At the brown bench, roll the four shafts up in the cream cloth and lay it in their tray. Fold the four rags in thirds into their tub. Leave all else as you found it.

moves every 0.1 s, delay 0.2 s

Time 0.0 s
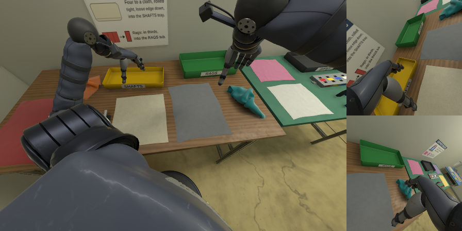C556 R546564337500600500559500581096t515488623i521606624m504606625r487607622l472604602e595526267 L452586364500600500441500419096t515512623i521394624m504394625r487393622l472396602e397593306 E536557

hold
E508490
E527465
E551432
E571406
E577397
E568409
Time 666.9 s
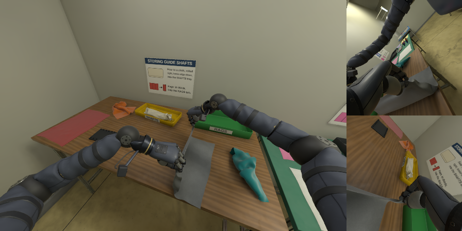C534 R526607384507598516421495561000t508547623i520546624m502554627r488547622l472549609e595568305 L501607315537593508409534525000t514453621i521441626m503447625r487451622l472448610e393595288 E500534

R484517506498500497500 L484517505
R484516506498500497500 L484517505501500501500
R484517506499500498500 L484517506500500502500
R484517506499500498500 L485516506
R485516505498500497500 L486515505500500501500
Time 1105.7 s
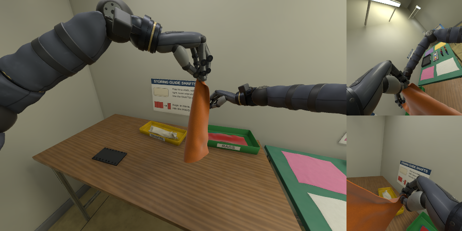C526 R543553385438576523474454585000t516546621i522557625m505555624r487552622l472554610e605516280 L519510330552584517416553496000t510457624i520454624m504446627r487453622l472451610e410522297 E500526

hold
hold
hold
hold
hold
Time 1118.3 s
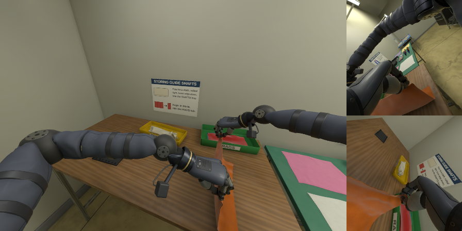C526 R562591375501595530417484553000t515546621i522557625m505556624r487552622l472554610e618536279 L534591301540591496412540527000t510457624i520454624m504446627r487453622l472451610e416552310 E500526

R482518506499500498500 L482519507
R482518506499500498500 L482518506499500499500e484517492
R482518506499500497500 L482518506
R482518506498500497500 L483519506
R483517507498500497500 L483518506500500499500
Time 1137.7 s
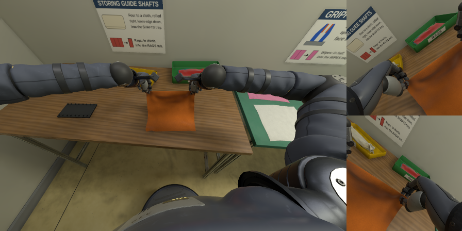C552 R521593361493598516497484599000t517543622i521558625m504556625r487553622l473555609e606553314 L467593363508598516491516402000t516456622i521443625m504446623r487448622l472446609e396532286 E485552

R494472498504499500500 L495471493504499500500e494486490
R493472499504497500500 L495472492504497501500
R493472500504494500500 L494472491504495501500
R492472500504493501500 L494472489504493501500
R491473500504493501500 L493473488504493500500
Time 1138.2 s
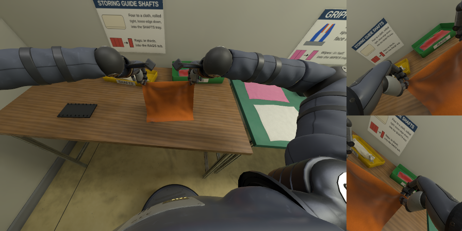C552 R518577361493597523492477597000t517543622i521558625m504556625r487553622l473555609e604548315 L465577359506597523496523403000t516456622i521443625m504446623r487448622l472446609e393525281 E485552

R490473501504494501500 L492473488504493500500e497484489
R490473501504494501500 L492473488504493501500e498483489
R491472500505493501500 L493473488504494501500e499484489
R492473500505493501500 L493473488504494501500
R491473501505493501500 L493472488504493501500
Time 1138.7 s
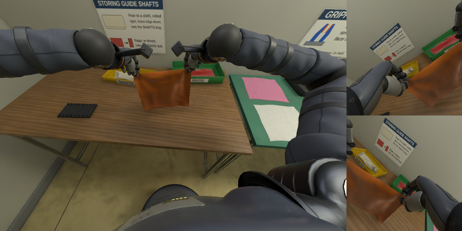C552 R514564361488595528482470594000t517543622i521558625m504556625r487553622l473555609e603545316 L461564354502595530507530405000t516456622i521443625m504446623r487448622l472446609e391518276 E485552

R490473501504493501500e496489501 L493473488504493501500
R490472501504494501500e497488501 L492473489504493501500
R491473500504494501500 L492473488504494501500
R491473500505493501500 L493473488504494501500
R492474500505494501500 L494475489504494501500
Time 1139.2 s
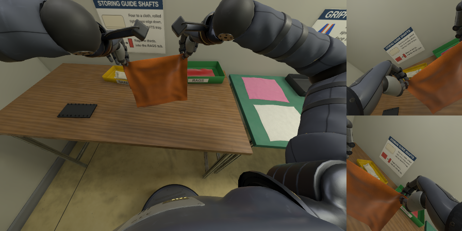C552 R508548362482592535470462587000t517544622i521558625m504556625r487553622l473555609e601539317 L456548347496592538519539410000t516456622i521443625m504446623r487448622l472446609e390510269 E485552

R495484500503496500500 L496484493
R498494501 L498494498501498500500
hold
hold
hold
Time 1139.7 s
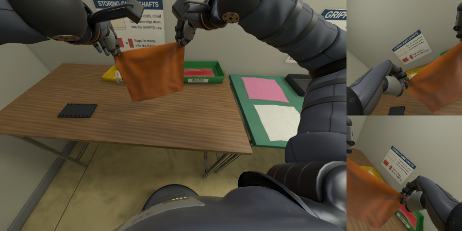C552 R506541362480591538465458583000t518544622i521558625m504556625r487553622l473555609e600537317 L454541344493591542524542413000t516456622i521443626m504446624r487448622l472446609e390507266 E485552

hold
R500500499 E501499
E514487
E537466
E557447
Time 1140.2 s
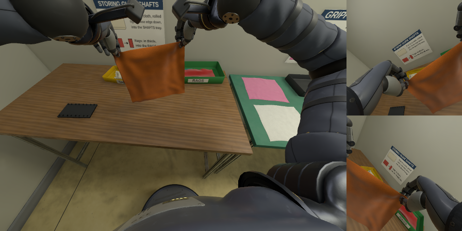C552 R506541362480590538465458583000t518544622i521558625m504556625r487553622l473555609e600537317 L455541344493591542524542412000t516456622i521443626m504446624r487448622l472446609e391507267 E485552

E559445
E542461
hold
hold
hold
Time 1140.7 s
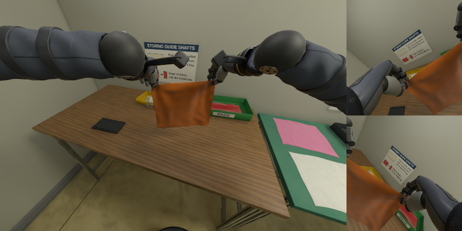C539 R538545354490590541487458590000t518544622i521558625m504556625r487553622l473555609e618542287 L484546349504591542501542409000t516456622i521443626m504446624r487448622l472446609e403512290 E499539

hold
hold
hold
hold
hold
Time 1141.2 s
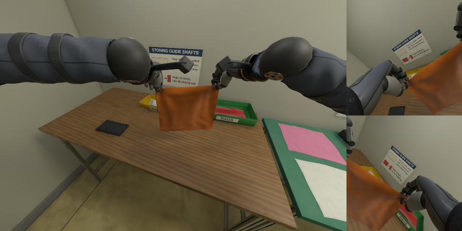C538 R540546353491590542488458590000t518544622i521558625m504556625r487553622l473555609e619542285 L486546349504591542500542409000t516456622i521443626m504446624r487448622l472446609e404512291 E500538

B501500498
B507500488
B516500473
R503501502 L503501502 B526499460
B533499452
B538499445
R500501501 B541498438
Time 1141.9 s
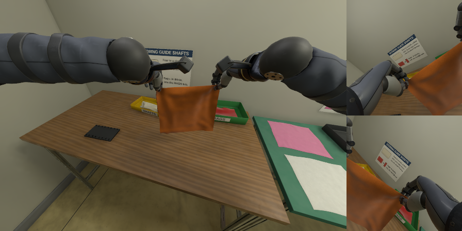C538 R540545353491590542488457590000t517544622i521558625m504556625r487553622l473555609e621542284 L486546349504590542500542409000t516456622i521443626m504446624r487448622l472446609e406512296 E500538

L500499499 B542498434
R502500499 Le501497498 B541498436
B537499442
B530499452
B522500464
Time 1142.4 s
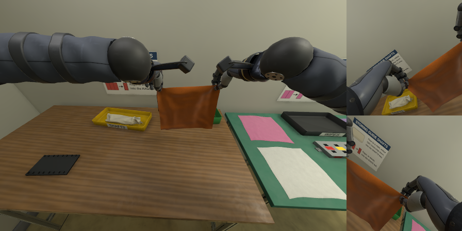C538 R540546353491591541488458590000t517544622i521558625m504556625r487553622l473555609e621542283 L486546349504591542500542409000t516456622i521443625m504446623r487448622l472446609e406511294 E500538

L498498496 B513500479
R497498497
R497498498 L497499497
hold
hold
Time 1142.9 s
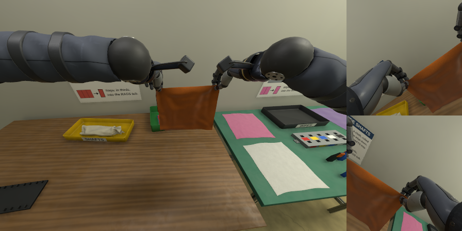C538 R540546353490591541488458590000t517544622i521558625m504556625r487553622l473555609e619542284 L486546349504591542500542409000t516456622i521443625m504446623r487448622l472446609e404511290 E500538

hold
hold
hold
hold
hold
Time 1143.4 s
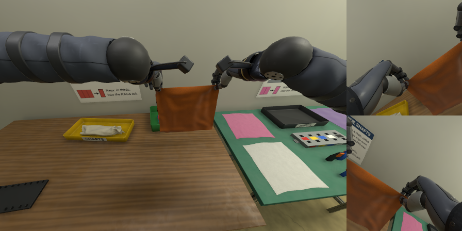C538 R540546353491591541488458590000t517544622i521558625m504556625r487553622l473555609e619542284 L486546349504591542500542409000t516456622i521443625m504446623r487448622l472446609e403511291 E500538

hold
hold
hold
hold
hold
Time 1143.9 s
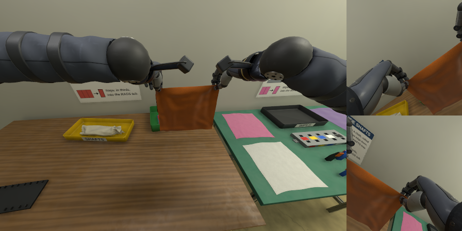C538 R540546353491590542488458590000t517544622i521558625m504556625r487553622l473555609e619542284 L486546349504591542500542409000t516456622i521443625m504446623r487448622l472446609e404511291 E500538

hold
hold
hold
hold
hold
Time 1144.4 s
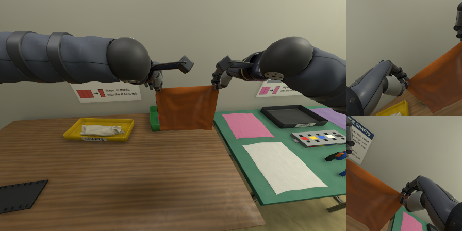C538 R540546353491590542488458590000t517544622i521558625m504556625r487553622l473555609e619542285 L486546349504591542500542409000t516456622i521443625m504446623r487448622l472446609e404511291 E500538

hold
hold
hold
hold
hold
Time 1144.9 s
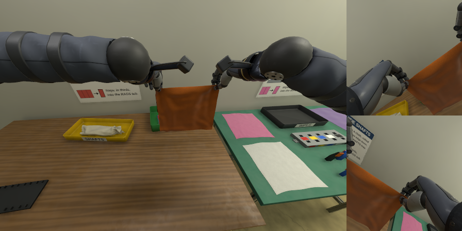C538 R540546353491590542488458590000t517544622i521558625m504556625r487553622l473555609e619542285 L486546349504591542500542409000t516456622i521443625m504446623r487448622l472446609e404511291 E500538

hold
hold
hold
hold
R498496512501499500500 L498495510501499500500
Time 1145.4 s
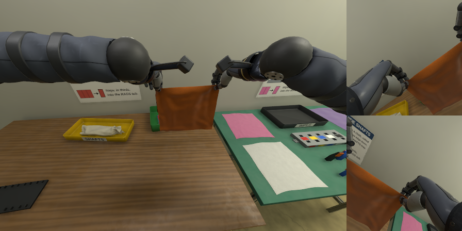C538 R540546353491590542488458590000t517544622i521558625m504556625r487553622l473555609e619542285 L486546349504591542500542409000t516456622i521443625m504446623r487448622l472446609e404511291 E500538

R496491524502498500500 L496491521502498500500
R494490530502498500500 L495490527502498500500
R494491530502498501500 L495491527502498500500
R495491529503498501500 L495491524503498501500
R496491526503498500500 L496491522503498501500e505499502
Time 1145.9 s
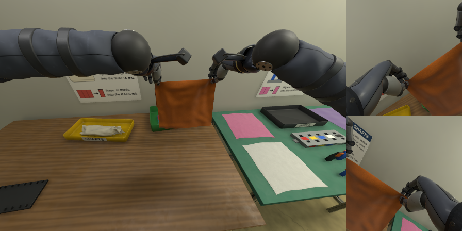C538 R538542364489590543486456588000t517544622i521558625m504556625r487553622l473555609e614542289 L484542359503590544503544410000t516456622i521443625m504446623r487448622l472446609e405512292 E500538

R496494524502499500500 L497493521e505499502
R496496522502499501500 L497496520502499500500
R497498521502499501500 L497499519502499500500
R497500520502499500500e493499506 L497500518502499500500
R497500519502499500500 L497500517
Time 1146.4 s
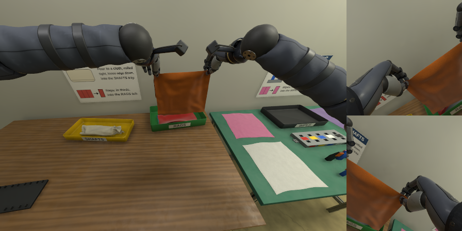C538 R536539377487588546484452586000t517544622i521558625m504556625r487553622l473555609e609542295 L482539371501588548504548412000t516456622i521443625m504446623r487448622l472446609e408513294 E500538

R497499519 L497500516501499500500
R497500519501499500500 L497500517502498500500
R497501518501498500500 L497500516
R499500512 L498500510
L500499503
